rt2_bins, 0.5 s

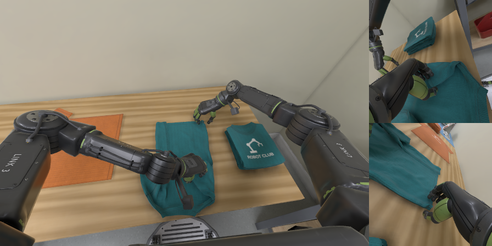R 571 -148 27, 1 6 -100, 8 100 6, 36, tips 15 21 124, 21 73 125, 4 73 126, -13 73 121, -28 75 109. L 293 -64 36, 1 -2 -100, -45 89 -2, 32, tips 15 -24 124, 21 -70 126, 4 -70 125, -12 -71 121, -27 -73 110. Base. Head -5 50. Camera 100 -8 593, 64 -6 -77, -9 -100 0

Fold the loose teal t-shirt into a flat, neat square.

0 128 129 119 128 128 128 158 128 128 128 128 128 128 128 128 128 128 128 128 128 128 128 128 126 119 127 129 128 169 128 128 128 128 128 128 128 128 128 128 128 128 128 128 128 128 128 128 128 128
